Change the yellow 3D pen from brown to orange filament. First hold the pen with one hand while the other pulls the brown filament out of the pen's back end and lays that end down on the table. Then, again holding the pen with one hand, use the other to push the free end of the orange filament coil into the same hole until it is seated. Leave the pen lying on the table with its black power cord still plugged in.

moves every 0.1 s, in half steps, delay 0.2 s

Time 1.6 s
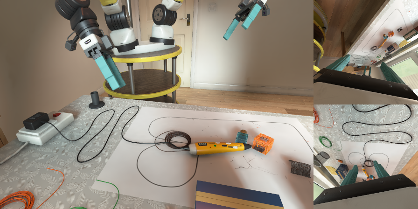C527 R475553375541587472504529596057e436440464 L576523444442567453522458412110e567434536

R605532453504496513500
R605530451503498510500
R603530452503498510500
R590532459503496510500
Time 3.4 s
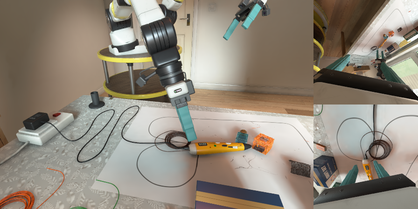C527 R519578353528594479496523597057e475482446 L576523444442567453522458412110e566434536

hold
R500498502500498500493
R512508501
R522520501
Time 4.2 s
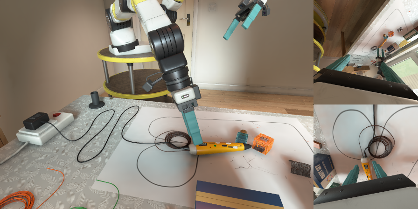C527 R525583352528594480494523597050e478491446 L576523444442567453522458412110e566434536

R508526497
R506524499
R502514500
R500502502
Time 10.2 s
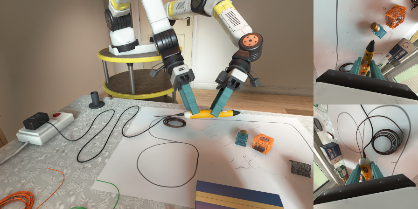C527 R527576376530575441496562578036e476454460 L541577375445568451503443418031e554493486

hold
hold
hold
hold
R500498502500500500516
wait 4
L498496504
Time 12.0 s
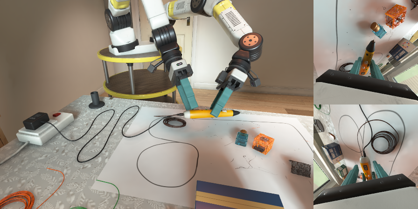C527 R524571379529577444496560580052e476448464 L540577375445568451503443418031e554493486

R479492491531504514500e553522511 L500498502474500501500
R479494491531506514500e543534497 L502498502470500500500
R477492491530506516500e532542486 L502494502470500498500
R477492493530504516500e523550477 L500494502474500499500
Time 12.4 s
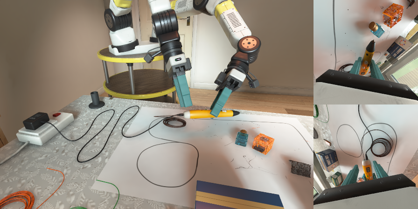C527 R519569378519590461493541591052e485450467 L540578375445560442503432426031e561491490

R477492493531504514500 L500496502482500500500
R477494493531504514500
R477492493531504514500
R478492495527504511500
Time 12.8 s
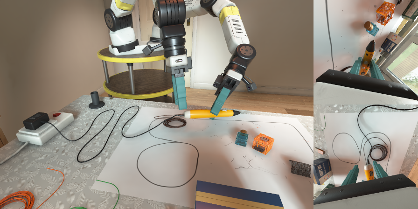C527 R515567375508598483494518598052e488460462 L541577375446551433503421438031e568493494

R484494498519504508500
L498496504
R498498504
hold
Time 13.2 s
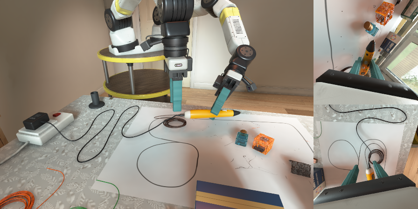C527 R511566374500600500496500600052e487471456 L541577375446551433503421438031e568493494

hold
R500500502
hold
L498500502
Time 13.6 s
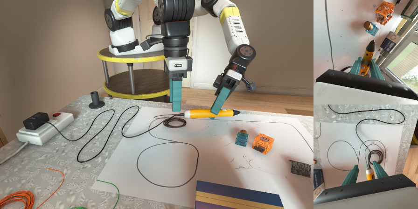C527 R511566374500600500496500600052e487471456 L541577375446551433503421438031e568493494

hold
hold
hold
R500508504500500500463
R500520504
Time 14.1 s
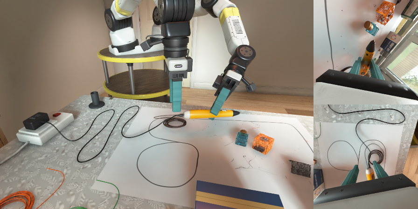C527 R511566374500600500496500600052e487471456 L540577375446551433503421438031e568493494

R498524502
R498520502
R500512502
hold
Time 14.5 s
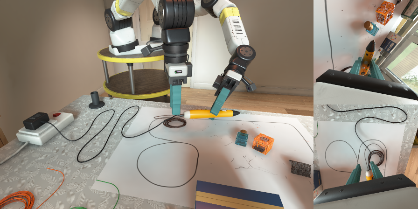C527 R511571374500600500496500600015e488473455 L541577375446551433503421438031e568493494

hold
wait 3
R495508505
R493516509
R495518507
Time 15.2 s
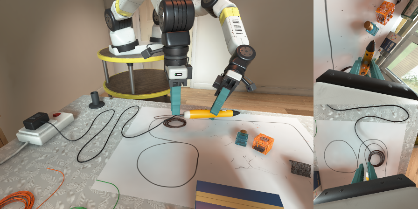C527 R511572374500600500496500600015e488474455 L541577375446551433503421438031e568493494

R498512504
R498506502
R500500502500500500500
hold
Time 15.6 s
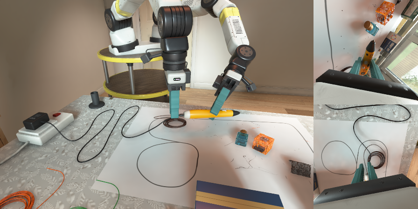C527 R510576375500600500496500600015e488474454 L541577375446551433503421438031e568493494

hold
R498498504500500500485
hold
hold
R500498502
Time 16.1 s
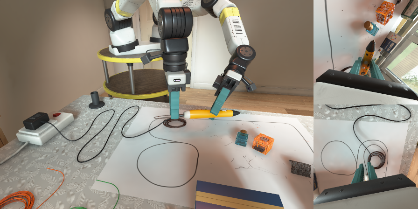C527 R510576375500600500496500600015e488474454 L540577375446551433502421438031e568493494

hold
hold
hold
hold
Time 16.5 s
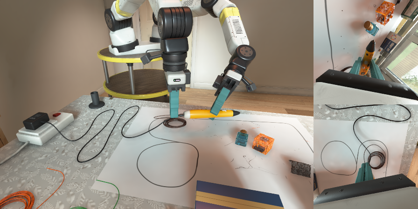C527 R510576375500600500496500600001e488474454 L541577375446551433502421438031e568493494

R490498503
R480498502
R470498500
R466500498
R463506489498500500500
R459516477496500500500
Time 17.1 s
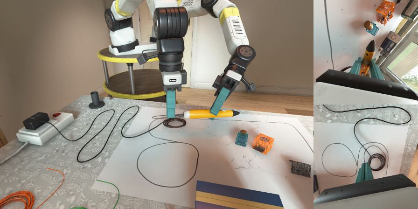C527 R506576375500600500496500600001e486473454 L541577375446551433503421438031e568493494

R462528463494500497500
R471536454492500497500
R476538451492500499500
R478536453492500499500
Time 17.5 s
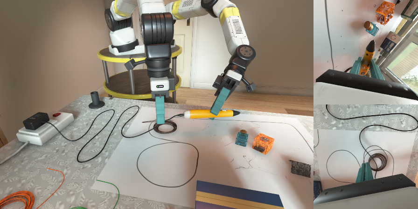C527 R498581368501600497496503600001e481479449 L541577375446551433503421438031e568493494

R484532468492500497500
R490528483
R495524491
R498522500
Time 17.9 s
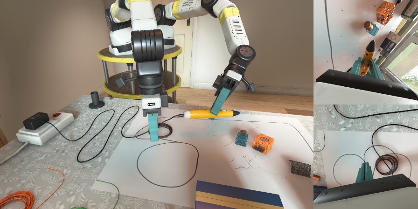C527 R494589359502600492496508600001e477489445 L540577375446551433503421438031e568493494

R500512502
hold
hold
R500500504500500500512
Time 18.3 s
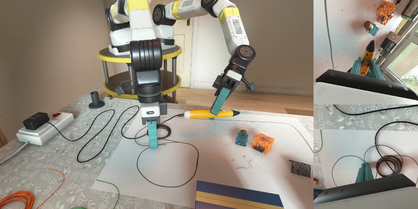C527 R493592358503600492496508600001e477491445 L540577375446551433503421438031e568493494

hold
hold
hold
hold
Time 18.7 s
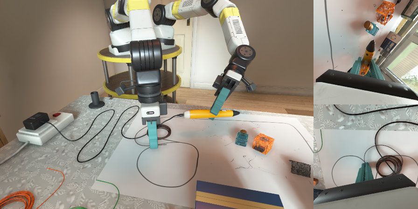C527 R493592358502600492496508600001e477491445 L540577375446551433503421438031e568493494

hold
hold
hold
R498496504
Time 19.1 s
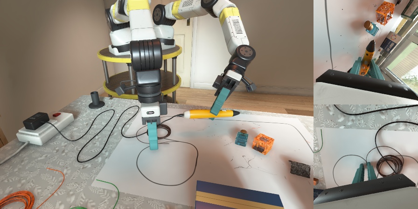C527 R493592358502600492496508600013e477491445 L540577375446551433503421438031e568493494

R498476504
R492452501496496500500
R469442490488482502500
R440444476481468506500
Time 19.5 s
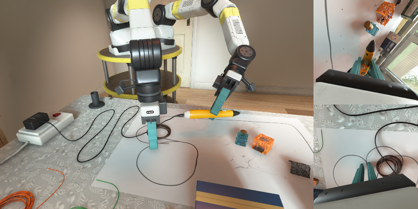C527 R493589358503600492495508600013e477487446 L540577375446551433503421438031e568493494

R417454468477458507500
R408466464477452507500
R402478464478450511500
R400486463482450516500
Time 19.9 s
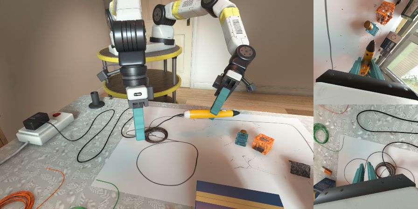C527 R479579352503598478470522593013e468473447 L540577375445551433503421438031e568493494

R400498463486450518500
R398506465489450523500
R398514465491452527500
R401516466492454531500
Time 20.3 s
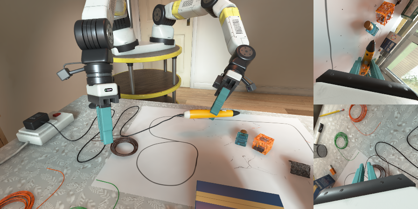C527 R457577344501594467435526571013e454472445 L540577375446551433503421438031e568493494

R407520470494460533500
R419520474494466532500
R434516480495472526500
R453510486496480520500
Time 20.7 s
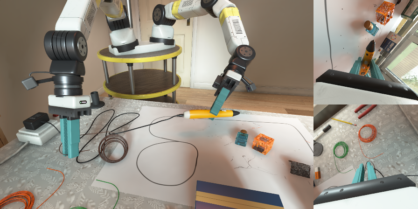C527 R436582336492592462411510545013e446480441 L540577375446551433503421438031e568493494

R477504493497490512500
R494498499
hold
hold
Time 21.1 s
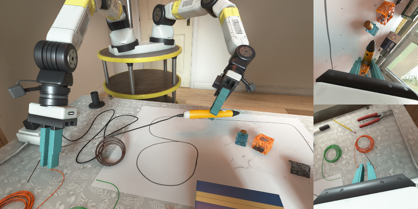C527 R428584333486590458406500533013e445483441 L540577375446551433503421438031e568493494

hold
hold
hold
R501496504
hold
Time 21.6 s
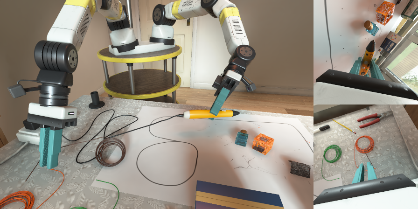C527 R428584333486590458406500533013e445483441 L540577375446551433503421438031e568493494

hold
R500496502
hold
R509496509
R522496521
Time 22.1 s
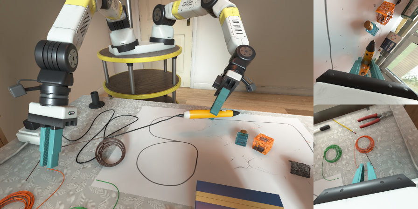C527 R428584333486590458406500533013e445482441 L540577375446551433503421438031e568493494

R531496528
R534498532
R536496533
R536496531
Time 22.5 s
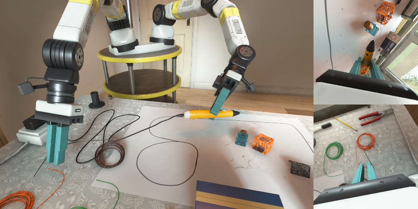C527 R433584337486590458406500533013e450477443 L540577375446551433503421438031e568493494

R535494530502500500500
R536492531502500498500
R539484527503498494500
R541478525505498491500
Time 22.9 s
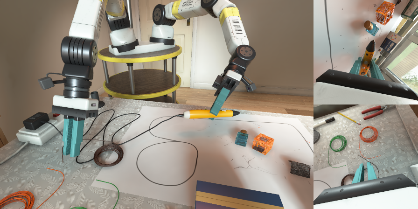C527 R441583344486590459406500533013e455471445 L540577375446551433503421438031e568493494

R544472522508498487500
R542466517508498485500
R538464515506498485500
R534468514508498487500
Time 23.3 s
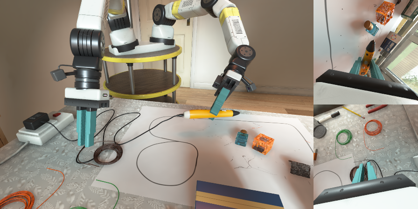C527 R450579348493592462405506532013e454465448 L540577375446551433503421438031e568493494

R525476511505498491500
R511488505503498494500
hold
R500498502
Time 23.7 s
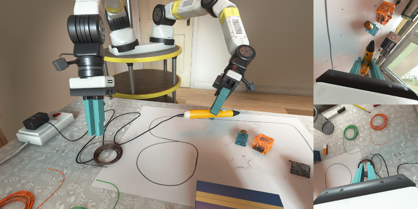C527 R456573350502594466406513531013e451462449 L540577375446551433503421438031e568493494

hold
hold
hold
R500500504
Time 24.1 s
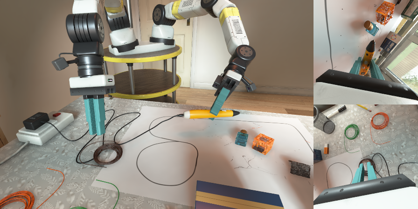C527 R456573350502594466406513531013e451462449 L540577375446551433503421438031e568493494

hold
hold
hold
R516512502501498504519
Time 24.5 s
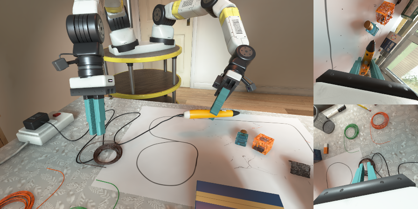C527 R456573350502594466406513531013e451462449 L540577375446551433503421438031e568493494

R534528502505498509500
R548540502508498513500
R548540500508496513500
R538538501507496511500
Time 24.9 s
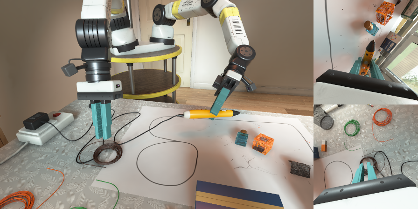C527 R462579350497595470405507530013e458468447 L540577375446551433503421438031e568493494

R524534499503498508500
R512530498501500504500
R504528497
R499526494500500500500
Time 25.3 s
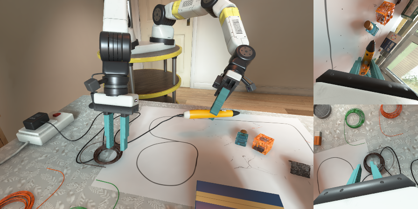C527 R468587349492596473404500529032e465478444 L540577375446551433503421438031e568493494

R499524496
R498514498
hold
R500500502
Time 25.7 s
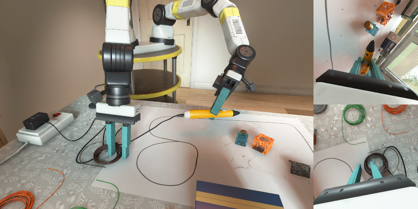C527 R468592348492596474404500528032e465483443 L541577375446551433503421438031e568493494

hold
hold
R500500502500500500490
R500500502500500500490
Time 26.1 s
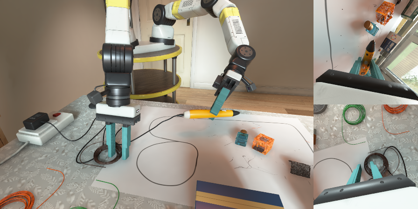C527 R468592348492596474404500529032e465483443 L540577375446551433503421438031e568493494

R500500502500500500490
R500500504500500500490
R500500504498500500490
R500500502498500500490
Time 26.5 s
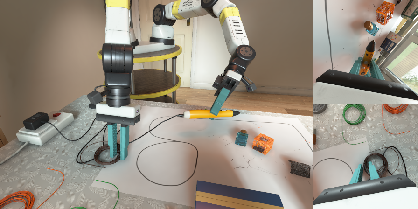C527 R468592348492596474404500528022e465483443 L540577375446551433503421438031e568493494

R500500502500500500492
R498500504500500500492
R498500504500500500492
hold
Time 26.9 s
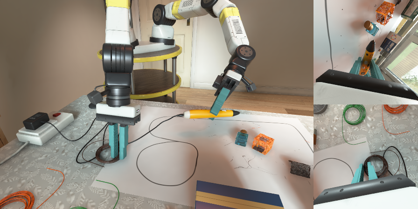C527 R468592348492596473404500528016e465483443 L540577375446551433503421438031e568493494

hold
hold
R500482502
R504464502
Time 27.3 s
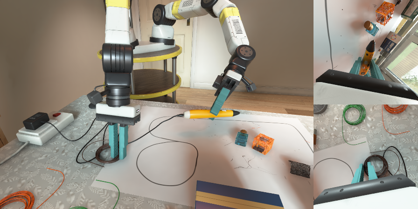C527 R468592348492596474404500528016e465483443 L540577375446551433503421438031e568493494

R524464503
R544478503
R556488501
R560494501
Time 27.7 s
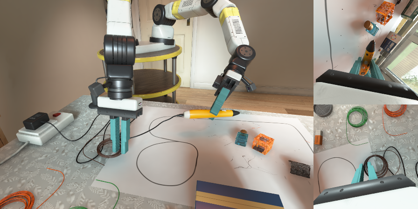C527 R473586348492596474404500528016e467480444 L540577375446551433503421438031e568493494

R564498504
R562498502
R554500503
R544504503
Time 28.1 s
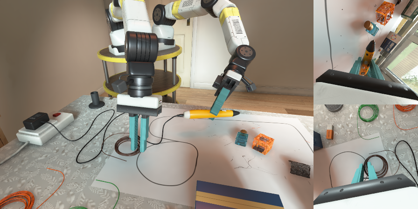C527 R487586347492596474404500528016e474485445 L540577375446551433502421438031e568493494

R528514503
R512520503
R504524502
R502522502
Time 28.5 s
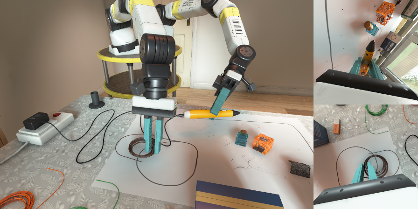C527 R493589348492596474404500529016e477490445 L540577375446551433503421438031e568493494

R500514504
hold
hold
hold
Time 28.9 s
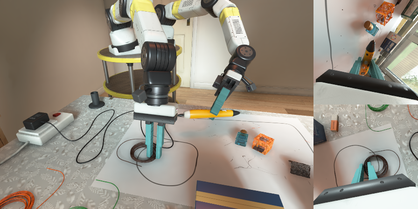C527 R494592347492596473404500528016e478492445 L541577375446551433503421438031e568493494

R498500504500500500515
hold
hold
hold
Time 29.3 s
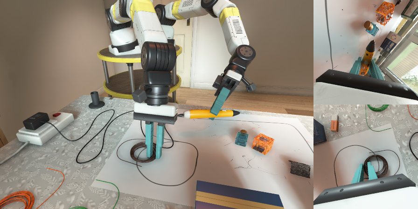C527 R494592347492596473404500528016e478492445 L540577375446551433503421438031e568493494

hold
hold
hold
hold
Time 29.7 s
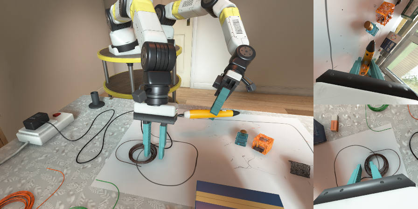C527 R494592347492596474404500528030e478492445 L540577375446551433503421438031e568493494

hold
hold
hold
hold
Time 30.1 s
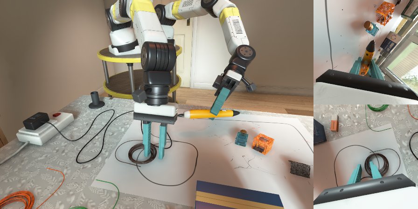C527 R494592347492596474404500528030e478492445 L540577375446551433503421438031e568493494

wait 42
R498498504
R499478506
R499454508
R499434510
R495432509
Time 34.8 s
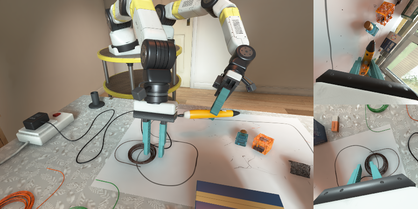C527 R494587348492596473404500528031e478488446 L540577375446551433503421438031e568493494

R475440503498500502500
R448454494
R421470486496500501500
R404486480494500501500
